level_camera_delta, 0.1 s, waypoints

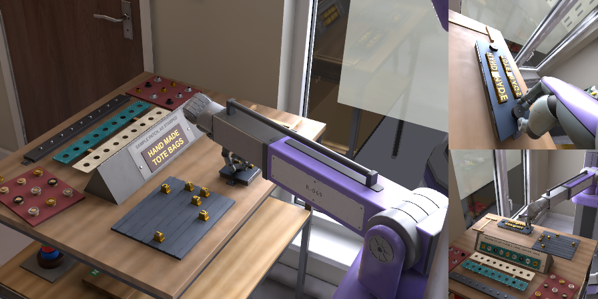R 52 978 1396, 1 100 0, 99 -1 13, 18, tips 5 30 121, 23 65 123, 6 62 121, -8 29 64, -17 31 57. Base. Camera 1021, 1 55 83, 100 -1 0

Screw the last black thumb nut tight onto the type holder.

R500501502499422500517t509491500i500506499m500511501r499501505l500500504 B500500500
